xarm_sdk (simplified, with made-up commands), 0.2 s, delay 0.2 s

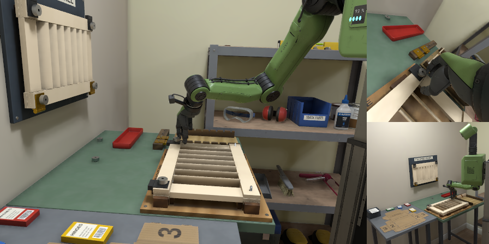R 368 -457 67, 0 2 -100, -16 -99 -2, 39, tips 15 20 125, 23 76 125, 6 73 125, -10 40 66. Base. Camera 745 459 364, -37 -90 -23, -93 37 4
arm.set_servo_cartesian([367.7, -456.8, 67.3, -178.9, 0.0, -9.4])
arm.set_gripper_position(349)
arm.move_thumb(15.2, 19.8, 124.8)
arm.move_index(23.3, 75.6, 125.5)
arm.move_middle(6.1, 72.8, 125.4)
arm.move_ring(-9.8, 40.3, 65.9)
base.move(0.0, 0.0, 0.0)

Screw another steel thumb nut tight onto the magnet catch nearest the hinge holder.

arm.set_servo_cartesian([370.3, -446.2, 67.6, -178.0, -0.4, -8.2])
arm.set_gripper_position(308)
arm.move_thumb(15.3, 19.9, 124.8)
arm.move_index(22.8, 66.2, 124.4)
arm.move_ring(-9.8, 40.5, 65.8)
